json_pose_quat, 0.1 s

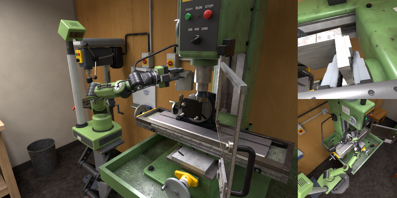R 115 -571 552, 86 -50 10, -9 4 99, 24. Camera -621 -1016 695, 71 63 -30, 66 -75 -2
{"arm": {"position": [0.115, -0.571, 0.552], "rotation": [0.642, 0.583, 0.331, 0.372], "gripper": 0.024}}

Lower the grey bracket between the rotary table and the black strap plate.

{"arm": {"position": [0.131, -0.590, 0.554], "rotation": [0.650, 0.576, 0.324, 0.375], "gripper": 0.018}}
